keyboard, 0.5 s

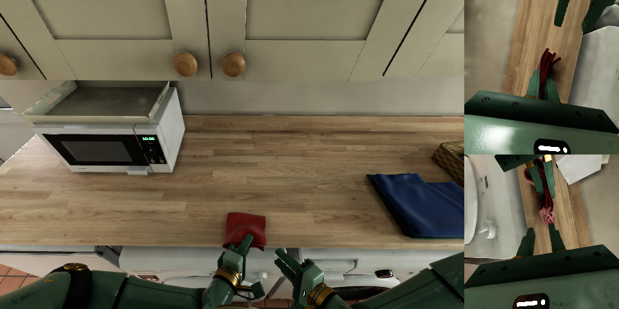R 141 623 177, -53 38 76, 0 -89 45, 28. L 52 617 225, 47 31 83, 0 94 -35, 10. Base. Head 0 46. Camera 1583, 0 72 70, 100 0 0

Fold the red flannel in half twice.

L> a3 r37 w23 k10 x4
